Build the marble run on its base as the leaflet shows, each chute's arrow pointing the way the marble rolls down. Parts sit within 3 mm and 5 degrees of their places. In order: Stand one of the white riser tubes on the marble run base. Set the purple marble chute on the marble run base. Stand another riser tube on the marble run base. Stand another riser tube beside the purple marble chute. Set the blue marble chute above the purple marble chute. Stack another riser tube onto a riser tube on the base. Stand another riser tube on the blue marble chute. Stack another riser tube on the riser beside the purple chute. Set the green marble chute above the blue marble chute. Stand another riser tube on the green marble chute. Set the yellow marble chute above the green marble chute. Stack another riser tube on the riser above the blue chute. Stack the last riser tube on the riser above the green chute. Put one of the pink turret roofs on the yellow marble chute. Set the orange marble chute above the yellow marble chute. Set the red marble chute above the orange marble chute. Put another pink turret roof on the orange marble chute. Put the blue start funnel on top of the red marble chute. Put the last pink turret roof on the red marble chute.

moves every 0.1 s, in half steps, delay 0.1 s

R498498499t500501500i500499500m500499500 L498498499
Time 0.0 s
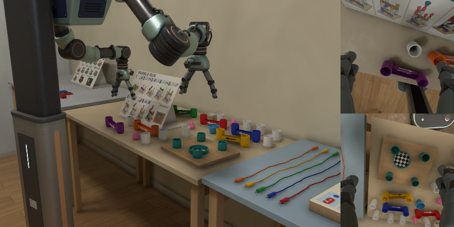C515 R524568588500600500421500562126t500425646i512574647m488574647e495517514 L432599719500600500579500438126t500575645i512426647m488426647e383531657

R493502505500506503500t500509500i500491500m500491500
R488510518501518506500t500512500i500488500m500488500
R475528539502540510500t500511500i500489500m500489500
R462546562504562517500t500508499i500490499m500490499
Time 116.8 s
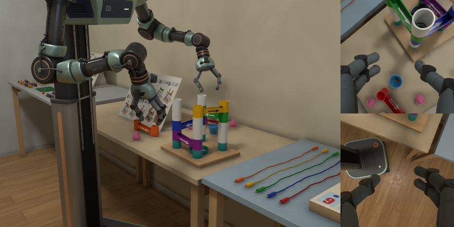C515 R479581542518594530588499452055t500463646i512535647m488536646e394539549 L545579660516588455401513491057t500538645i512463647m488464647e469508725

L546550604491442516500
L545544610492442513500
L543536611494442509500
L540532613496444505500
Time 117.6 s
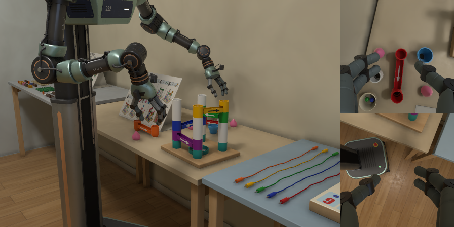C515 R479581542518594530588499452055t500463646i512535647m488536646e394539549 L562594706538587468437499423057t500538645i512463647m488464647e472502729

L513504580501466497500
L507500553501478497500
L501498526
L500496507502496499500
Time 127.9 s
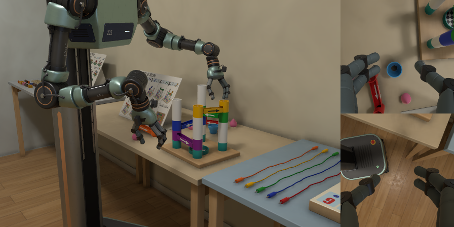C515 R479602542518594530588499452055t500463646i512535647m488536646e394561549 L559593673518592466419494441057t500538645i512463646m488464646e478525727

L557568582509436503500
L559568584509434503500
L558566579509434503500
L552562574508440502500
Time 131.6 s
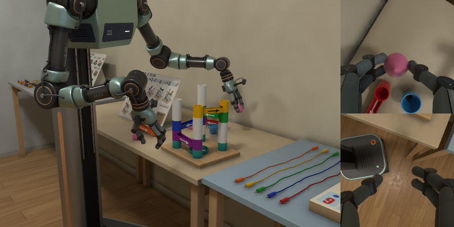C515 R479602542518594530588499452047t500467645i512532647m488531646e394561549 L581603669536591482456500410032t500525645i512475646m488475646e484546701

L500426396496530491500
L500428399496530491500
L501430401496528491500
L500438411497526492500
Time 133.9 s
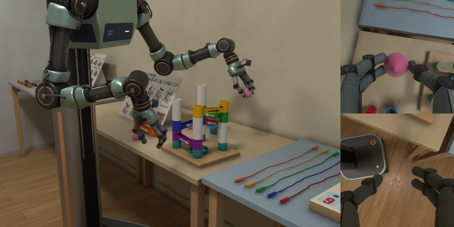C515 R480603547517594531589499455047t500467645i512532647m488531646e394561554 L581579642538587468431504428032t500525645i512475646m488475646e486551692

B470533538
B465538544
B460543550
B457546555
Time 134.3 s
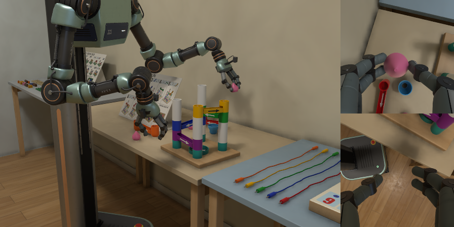C515 R479603573513594533594499465047t500467645i512532647m488531646e394561571 L569579679541587472439504421032t500525645i512475646m488475646e467551719

B454549559
B452551561
Lt500489497m500509497 B450553563
B450552563
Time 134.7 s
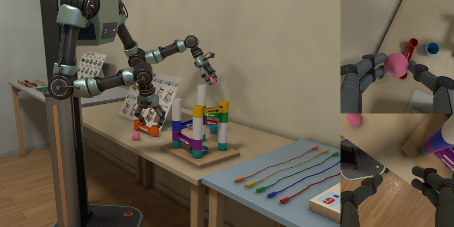C515 R474602610507594534598499482047t500467645i512532647m488531646e390561594 L544579730546587479453503412032t500525645i512475646m488475646e437551753

B450552563
B452551561
B454549558
B457546554
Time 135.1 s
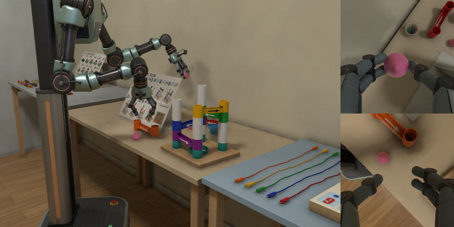C515 R461602648501594535600499500047t500467645i512532647m488531646e382561617 L508579778549586488470503405032t500525645i512476646m488475646e400551781

B461542550
B466537545
B471531538
B476527531
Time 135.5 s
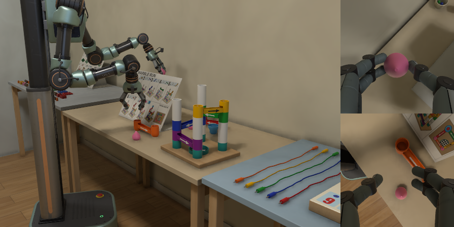C515 R447602675497594535599499514047t500467645i512532647m488531646e374561632 L475579811550586494484503401032t500525645i512476646m488475646e370551797

B482520523
B489513516
B495506508
hold
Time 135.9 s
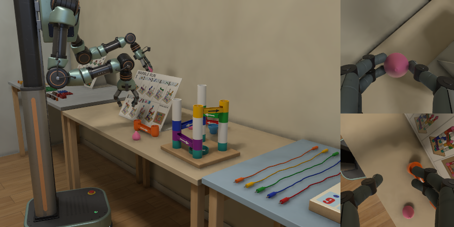C515 R439602686494594534598499520047t500467645i512532647m488531646e370561637 L459579824550586498490503401032t500525645i512476646m488475646e358551802

hold
hold
hold
hold
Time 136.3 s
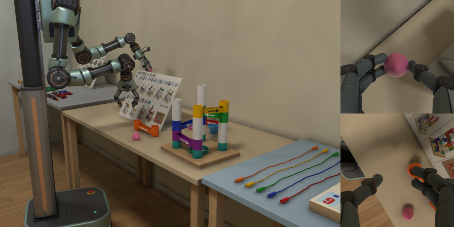C515 R440603686494594535598499520047t500467645i512532647m488531646e370561637 L461579823550587498490503401032t500525645i512476646m488475646e358551802

hold
hold
hold
R513506495494490497500
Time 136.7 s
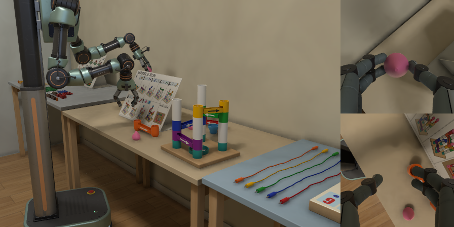C515 R440602686494594534598499520047t500467645i512532647m488531646e370561637 L460579823550587498490503401032t500525645i512476646m488475646e358551802

R529516491488480495500
R554530484479464490500
R575540480471452485500
R583546477467446484500
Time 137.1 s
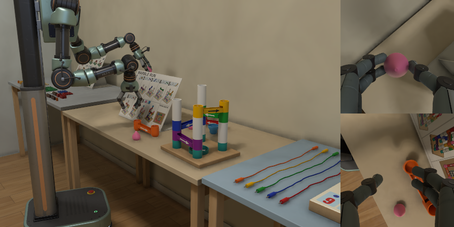C515 R448607684494597523592497538047t500467645i512532647m488531646e380562645 L460579823550586498490503401032t500525645i512476646m488475646e358551802

R581548476467446484500
R560544480475458487500
R536532488485474490500
R515516494493488493500
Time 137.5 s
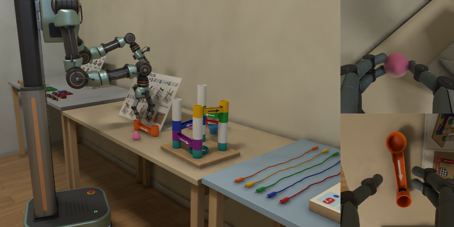C515 R463617679498600503575500566047t500467645i512532647m488531646e389562652 L460579823550587498490503401032t500525645i512476646m488475646e358551802

R504504496
hold
R498500498500500500500
R498502500t500504500i500496500m500496500
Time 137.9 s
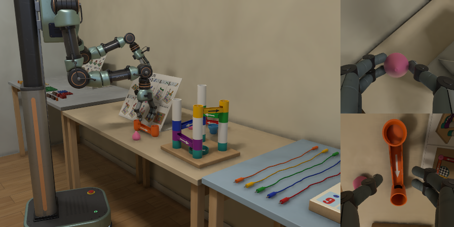C515 R464618679500600500572500569047t500467645i512532647m488531646e389562653 L460579823550587498490503401032t500525645i512476646m488475646e358551802

R500514498t500505500i500495500m500495500
R500530496t500505500i500495500
R500546496t500505500i500495500m500495500
R498556498t500505500i500495500m500495500
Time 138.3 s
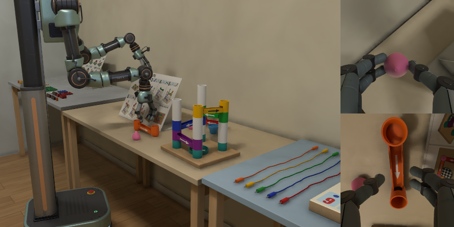C515 R464623678500600500572500569038t500472645i512527647m488527646e389562653 L460579823550587498490503401032t500525645i512476646m488475646e358551802

R498548498t500505500i500495500
R498532498t500505500i500495500m500496500
R498514500t500505500i500495500m500496500
R498504500t500505500i500495500m500496500
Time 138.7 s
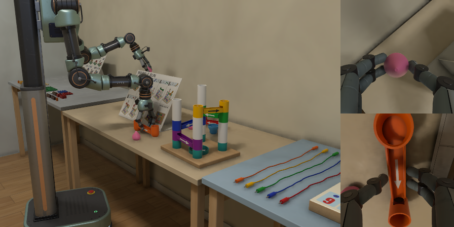C515 R465632678500600500572500569027t500478645i512522647m488522646e390562653 L460579823550587498490503401032t500525645i512476646m488475646e358551802

Rt500501500i500495500m500496500
Rt500502500i500498500m500499500
Rt500507497i500495498m500496498
Rt500512496i500493497m500493498
R498498498t500513495i500491497m500492497
R500482498m500492498
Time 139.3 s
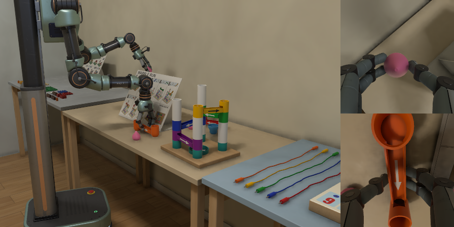C515 R464632678500600500572500569022t500480645i512520646m488520646e390562653 L460579823550587498490503401032t500525645i512476646m488475646e358551802

R505466494
R518448482500500496500
R534438465501500494500i500490497m500491497
R554430445503498490500
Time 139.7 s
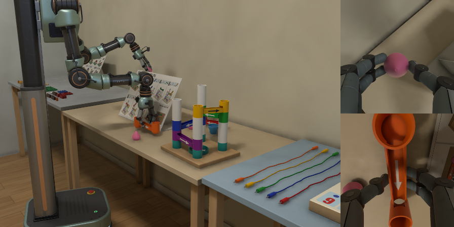C515 R467625676502600500572499569022t500481645i512520647m488520646e391562649 L460579823550586498490503401032t500525645i512476646m488475646e358551802

R570426431503496486500
R572422427503496486500
R570412429504494484500
R564404432503494486500
